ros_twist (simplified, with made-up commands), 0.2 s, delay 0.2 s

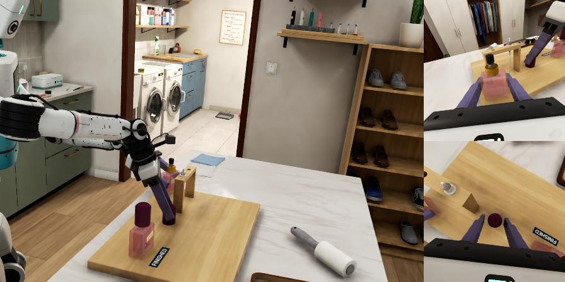R 554 -413 63, 41 -10 -91, -23 -97 0, 56. L 620 -223 70, 54 -79 -29, -83 -56 0, 66. Camera 245 -1423 603, 37 88 -29, 93 -36 9

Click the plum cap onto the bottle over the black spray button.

right_twist: {linear: {x: 0.000, y: 0.000, z: 0.000}, angular: {x: 0.00, y: 0.00, z: 0.00}}
right_gripper: {position: 0.031}
left_twist: {linear: {x: 0.000, y: 0.000, z: 0.000}, angular: {x: 0.00, y: 0.00, z: 0.00}}
left_gripper: {position: 0.052}
